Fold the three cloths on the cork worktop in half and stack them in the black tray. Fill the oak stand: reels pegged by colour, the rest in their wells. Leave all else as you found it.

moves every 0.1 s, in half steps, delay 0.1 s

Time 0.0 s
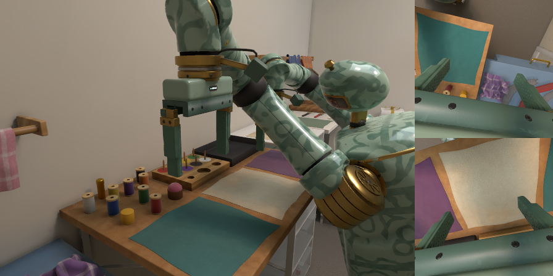C515 R546561447500600500441500419110e589518504 L496539353500600500441500420110e523515412

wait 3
Re500496500 Le498500501
Re502494501 Le497498503
Re501492502 Le497498503
R502502501e501492502 Le496498505
Re502488501 Le496498505
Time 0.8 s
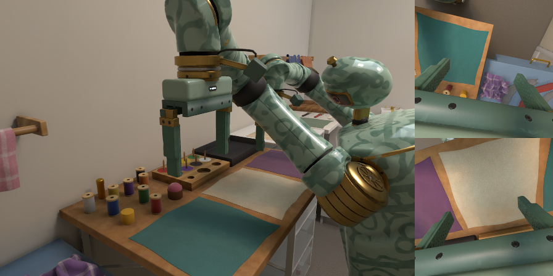C515 R545562447500600500441500419110e589516505 L496539353500600500441500420110e523515413

Re502488501 Le496498505
Re502486501 Le496496505
Re502484499 Le498496506
Re504482499 Le499496504
Re502484499 Le499496504
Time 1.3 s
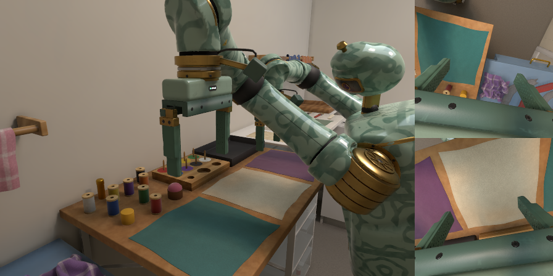C515 R545562447500600500441500419110e590512505 L496539353500600500441500420110e522514414

Re504480499 L500500500e499496504
Re505480497 Le499498504
Re505482497 Le499496504
R500502500e503482497 Le501496502
Re505480497 L500498500e504496501
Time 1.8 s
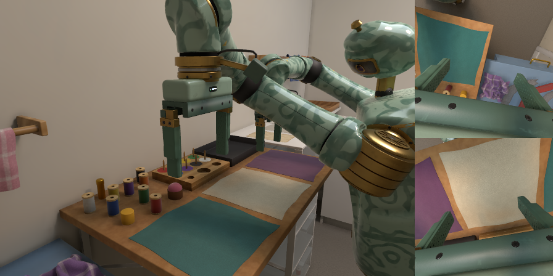C515 R546562447500600500441500419110e591507504 L496540353500600500441500420110e522513414

Re506478495 Le504496501
Re506482495 Le506498502
Re503484497 L500498500e504498499
R502498501e506480495 Le506498500
Re506478495 Le506498500
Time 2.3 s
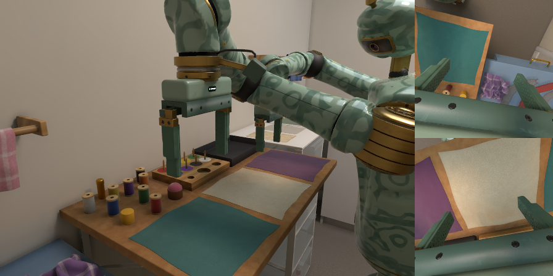C515 R545562447501600500441500419110e592502503 L496539353500600500441500420110e522512414

Re504482495 Le506498500
Re504486495 L500498500e506498500
Re504484495 Le507498498
Re504482495 L502496499499500502500e509498498
R502496501e504484495 Le509498498
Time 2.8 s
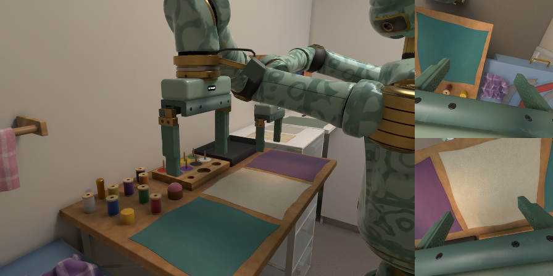C515 R545562447500600500441500419110e593497501 L496539353500600500441501420110e524511414

Re504486495 Le509500497
Re502484492 Le510498495
Re502486494 L500498500e507498496
Re501490496 Le505500497
Re501492496 L500498500e505498497
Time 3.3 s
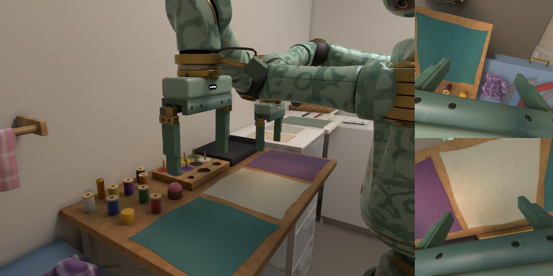C515 R546562447500600500441500419110e594493500 L496539353500600500441500419110e527511413

R500496500
hold
hold
hold
hold
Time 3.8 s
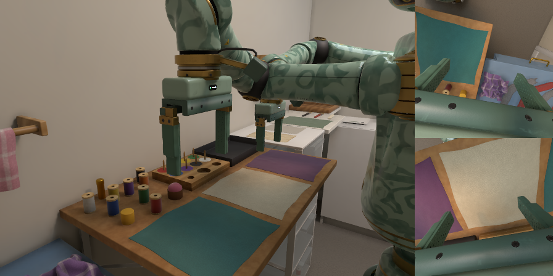C515 R546562447500600500441500419110e594492499 L496539353500600500441500419110e527511413

hold
E497501
E481505
E451513
E417522
E388530
